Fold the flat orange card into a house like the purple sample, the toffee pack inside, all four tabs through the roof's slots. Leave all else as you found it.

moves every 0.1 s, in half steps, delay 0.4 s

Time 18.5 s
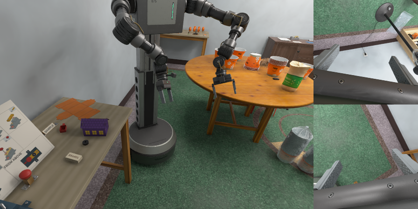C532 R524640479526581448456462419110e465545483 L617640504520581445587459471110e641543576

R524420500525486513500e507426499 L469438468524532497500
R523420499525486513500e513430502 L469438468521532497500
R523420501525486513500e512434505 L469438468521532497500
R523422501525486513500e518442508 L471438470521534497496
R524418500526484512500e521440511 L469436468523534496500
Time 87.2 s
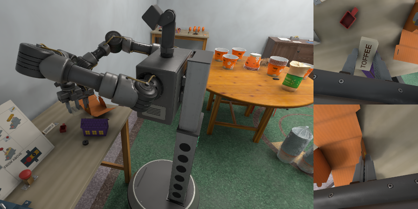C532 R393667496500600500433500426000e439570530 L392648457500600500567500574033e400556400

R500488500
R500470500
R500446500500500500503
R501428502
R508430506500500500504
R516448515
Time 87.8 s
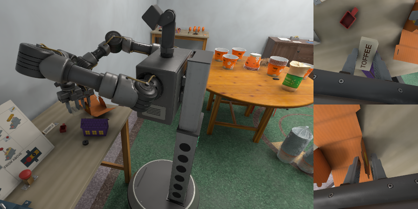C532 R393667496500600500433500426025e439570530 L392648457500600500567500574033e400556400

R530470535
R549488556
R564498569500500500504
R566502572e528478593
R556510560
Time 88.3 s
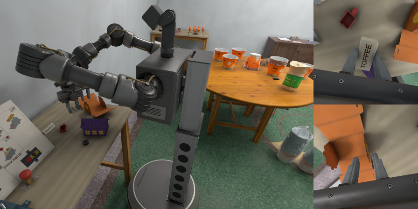C532 R395652497500600500433500426029e442560533 L392648457500600500567500574033e400556400

R538524541499500498500
R523544523
R512560514
R508566509
R508558506
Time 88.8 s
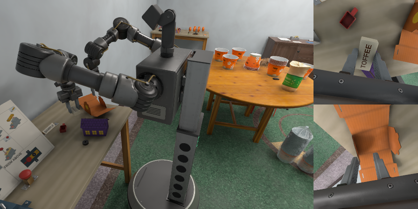C532 R408651513499600500433499426033e448554553 L392648457500600500567500574033e400556400

R508540506500500500481
R509520511
R508506509
R505500506
hold
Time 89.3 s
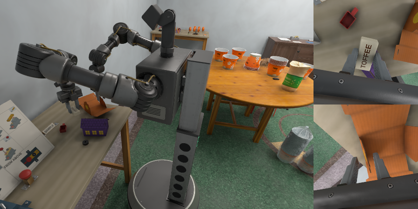C532 R412666517500600499433500426033e446565558 L392648457500600500567500574033e400556400

hold
R502498499500500500486
hold
R500500500
hold
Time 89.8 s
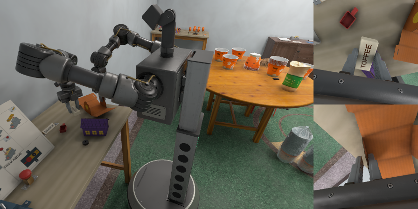C532 R414667518500600499432500426014e446565560 L392648457500600500567500574033e400556400

R502500499500506500500
R505500493500514500500
R509500489500524500500
R511500485500534500500e498502494
R511500482500538500500
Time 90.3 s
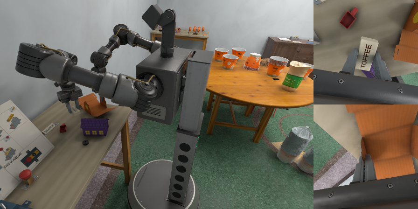C532 R414667518500600499432500426001e446565560 L392648457500600500567500574033e400556400

R510498478500540500500
R509500476500540500500
R507500478500540500500
R506500479500538500500
R504500478500538500500
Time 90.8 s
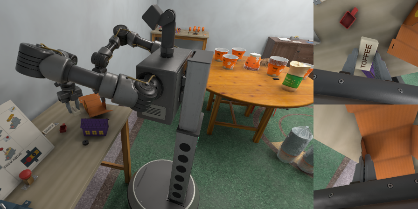C532 R416667515500600499416500446000e446566559 L392648457500600500567500574033e400556400

R503500476502540499500
R503500476502540499500
R501498477500540500500
R500500479500540500500e494506484
R498500480500538500500e494506484
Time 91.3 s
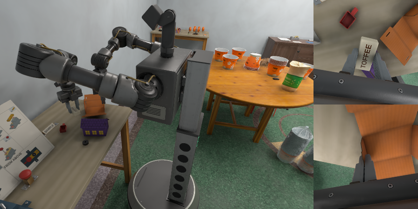C532 R417667509500600499403500478000e445569557 L392648457500600500567500574033e400556400

R498500480500538500500e495506488
R497500481500540500500e495508488
R496500480500540500500e494508484
R493500480500540500500
R493498480500538500500
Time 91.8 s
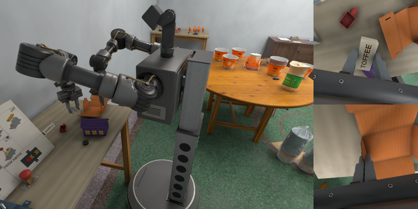C532 R417667503500600500401500512000e443571553 L392648457500600500567500574033e400556400

R493498483500538500500
R490500482500538500500
R490500485500536500500
R491500487500532500500
R495500491500522500500
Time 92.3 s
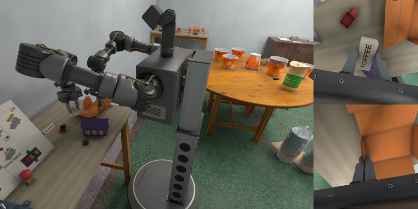C532 R416667498500600500413500549000e441574548 L392648457500600500567500574033e400556400

R497500497500510500500
hold
hold
R500500500500500500524
hold
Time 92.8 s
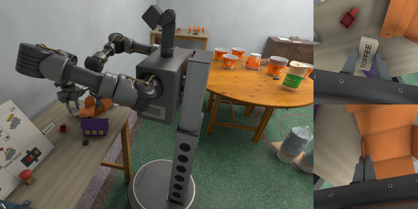C532 R414667495500600500426500567000e440576546 L392648457500600500567500574033e400556400

hold
hold
hold
hold
R502496499
R502478499e506466500
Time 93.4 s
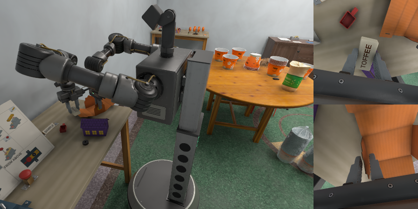C532 R413667495500600500426500568024e440576545 L392648457500600500567500574033e400556400

R500454500e510442496 L501500504
R500432503e514434501 L506500522
R504426507500500500503e516442510 L511498543
R511442528498500501500 L515498575
R519468549497500503509 L521500599
R530490577494500502500 L522500613
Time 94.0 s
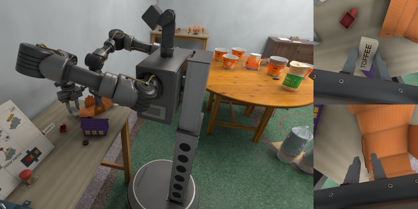C532 R414659495500600500426500568025e442567545 L392648458500600500567500574033e400556402

R538502595494500502506 L522500616
R543508606495500504500e548502612 L524500612
R544508605495500504505e557502610 L524500609500502500500
R542508599495500504500e561504603 L521504599
R538514589497500503500 L517514586
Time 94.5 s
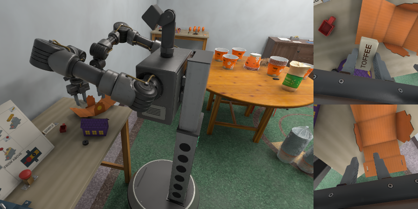C532 R418651507498600497426500568039e446561556 L396648479500600500567500574033e400557419

R527530567497500503500 L512536559
R515546538 L505560530
R505560514 L499580508
R497562500 L497588500
R496560495 L499584498e496550514
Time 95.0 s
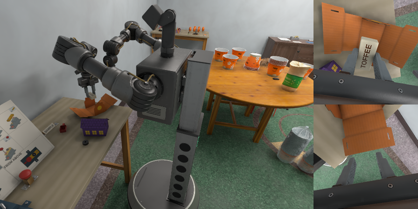C532 R428654531494600493426500568045e460563583 L401650504500600500568500574033e407560444

R497550497 L503570500e500542516
R500530500 L503552500e498534507
L502536499500500500513
R500500500 L499518498
hold
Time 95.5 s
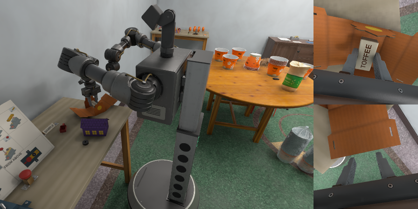C532 R429670534495600493426501567045e460575587 L401671507500600500568500574033e407575451

hold
hold
hold
hold
hold
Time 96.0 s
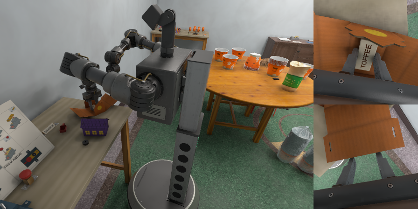C532 R429672534494600493426501567045e460576587 L402676506501600500568500574033e407579452

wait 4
L500496500
L500480500
L500456500
L500428500
R502500499 L500412497500498500500
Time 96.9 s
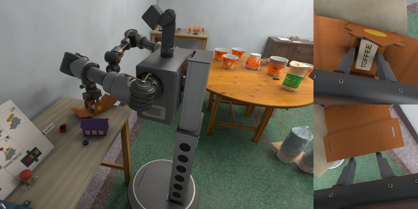C532 R429671534494600493426501567045e460576587 L402676506500600500568500574046e407578452

L496418493500488500500
L491440487499480498500
L483468480499470498500
L479488476500466497500
L479500473500462497500
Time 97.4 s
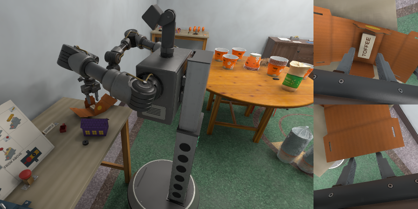C532 R429672534494600493426501567045e460576587 L401661506500600500567500574046e407570450

L479502473500462497500
L479502473500460497500
L476502473499460498500
L478502474499462498500e492496475
L478502474500462497500e494486476
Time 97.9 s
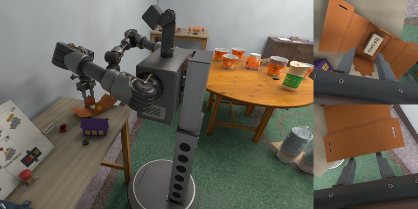C532 R429672534494600493426501567045e460577587 L397655501502600500544499590046e405566444

L479500473500462497500
L479500473502462499500
L479502473502462499500
L476502473500462497500
L478502474499460498500
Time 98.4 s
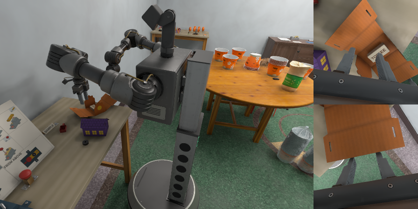C532 R429672534494600493426501567045e460577587 L391656494504600501511499599046e403566438

L479502476499460498500
L480502475500462497500e493500474
L478500472500462497500e496490474
L476500473500462497500e496494477
L478500474500462497500
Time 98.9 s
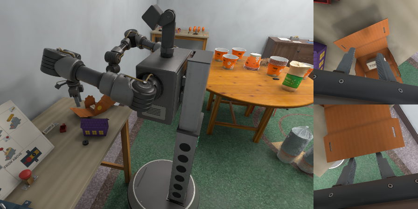C532 R429672534494600493426501567045e460577587 L386656488505600503477499597046e400568430

L478502474500462497500
L478504474499462498500
L480512477499464498500
L484522482502470499500
L492540488502480499500
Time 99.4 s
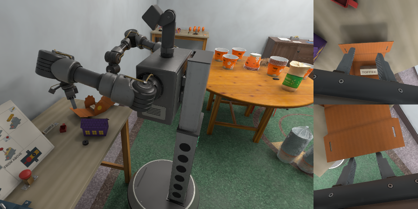C532 R429672534494600493426501567045e460577587 L380656481506600505446499584046e398568424

L498554494500490500500
L500558500
L503550503
L503530503
hold
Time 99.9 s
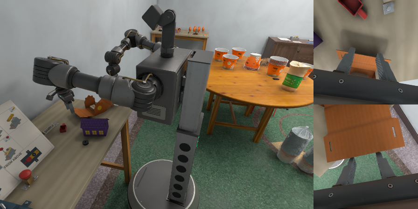C532 R429672534494600493426501567045e460577587 L376663477506600506427500568046e396573419

hold
hold
R495498494 L505498506
R488494489501500502500 L511496512502500499500
R485484486500500503500 L516486515503500497500
R485474483497500505500 L516476515506500495500
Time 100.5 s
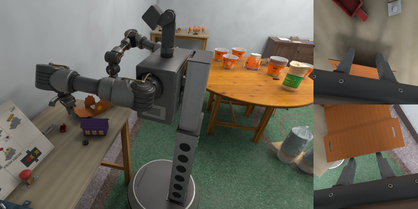C532 R429672534494600493426501567045e460577587 L377671477506600506426500567046e395580420

R480464477491500508500e507480505 L521466521511500491500
R476460473486500512500e512482511 L527460527514500488500
R471460467483500515500e512488511 L530460535515500487500
R466462461483500515500e507490505 L533464538517500485500
R463468458483500515500 L536468541518500484500
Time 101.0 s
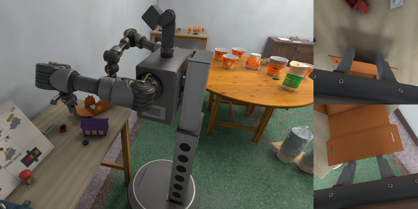C532 R426669532492599492426500568045e459575586 L379668479507599508426500567046e396579420

R459474456483500517500 L538474541517500483500
R458482455482500519500 L541482544517500483500
R460488458482500516500 L541490544517500485500e499514498
R467494462488500511500 L536496538512500489500
R478498472 L524498527
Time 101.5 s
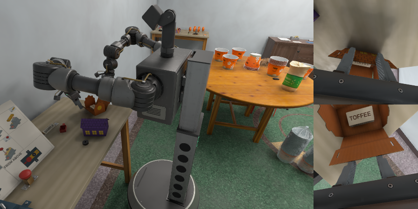C532 R419659523481596480426500567045e461572587 L387659488519596521426500567046e395578417

R485500483 L513500515
R495500494
hold
hold
hold
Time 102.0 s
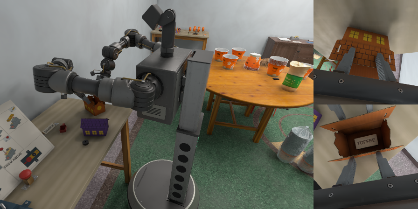C532 R410657514471591469426500568045e459576586 L395657498528591531426500567046e395580418

R499500498 L503500500
R496502495 L505502503
R493504492 L507502508
R492504491 L508504509
R492504491 L508506509
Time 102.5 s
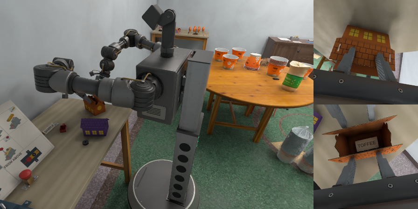C532 R409657513471591469426500567045e458576585 L396657498528591531426500567046e395581418

R492506491 L509506508
R492506491 L509506508
R492508491 L507508508
R493508492 L507508508
R495508494 L505508506
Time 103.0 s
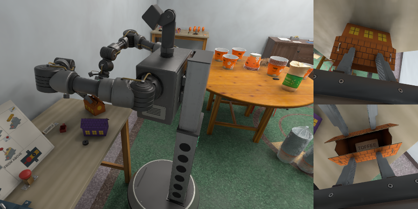C532 R408657511471591469426500567045e457576584 L397657500528591531426500567046e395581419

R496506495
L503504503
hold
hold
R508488509500500500503 L492488491
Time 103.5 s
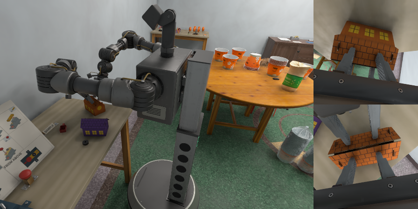C532 R406659509471591469426499567045e455578582 L399659501528591531426500567046e395583421

R518470521502500499514 L482470479498500501512
R536444538508500493500 L464444462492500507500
R549426550514500488515e532422515 L456426450486500512524
R556414557518500484500e535408509 L449414441483500517500
R556416557518500481506e535412504 L449416441480500517512e522406494
R544430547515500484500 L456428453483500515500e524412503
